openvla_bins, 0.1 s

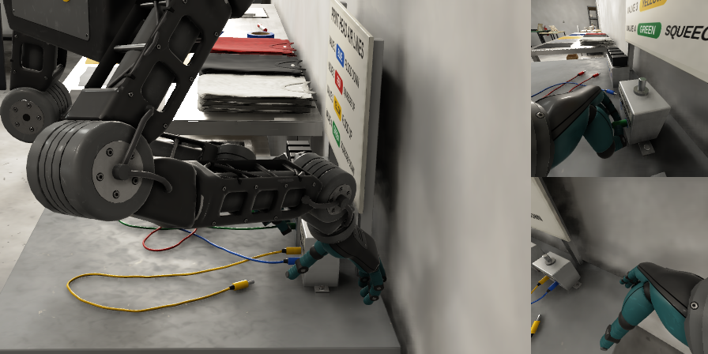R 96 151 1315, -36 66 66, 93 19 32, 96, tips 15 -12 123, 21 106 124, 4 106 125, -13 107 122. L 45 101 1681, 52 79 33, 11 32 -94, 0, tips 16 -35 106, 18 -57 108, 7 -45 63, -10 -43 56. Base. Camera 666, 2 -95 -32

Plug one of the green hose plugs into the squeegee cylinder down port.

128 128 128 128 128 128 255 128 128 128 128 128 128 128 128 128 128 128 128 130 128 128 128 128 128 0 127 136 134 126 121 134 128 128 128 128 128 128 128 128 128
